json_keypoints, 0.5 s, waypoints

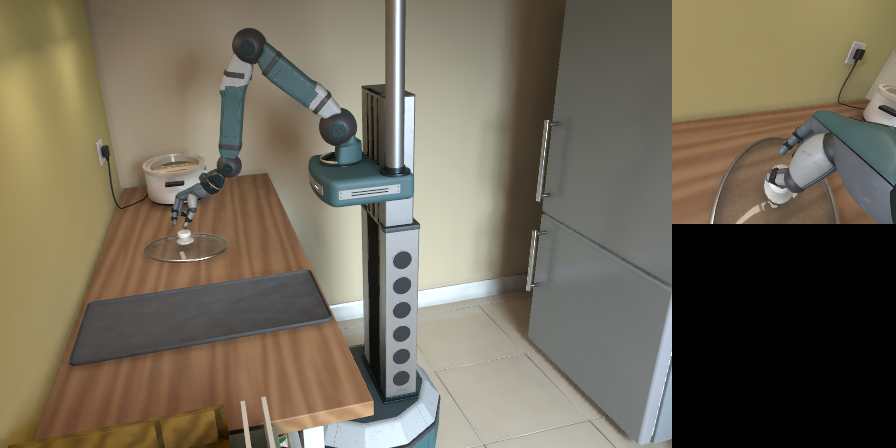R 561 -54 91, 38 36 -85, 71 -70 2, 15, tips 15 26 125, 15 68 126, 7 44 74. Base. Camera 437 1579 711, -20 -90 -38, -97 24 -4
{"arm": {"points": [514.6, -98.1, 192.9, 548.2, -42.1, 90.7, 572.9, -66.5, 91.4], "thumb": [15.2, 26.2, 124.7], "index": [15.4, 67.9, 125.9], "middle": [6.5, 43.9, 74.4]}, "base": [0.0, 0.0, 0.000]}

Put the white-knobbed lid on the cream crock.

{"arm": {"points": [529.1, -81.3, 203.8, 534.3, -40.6, 87.5, 583.3, -68.6, 93.8], "thumb": [15.1, 11.5, 124.4], "index": [15.1, 82.3, 125.7], "middle": [6.5, 43.9, 74.5]}}
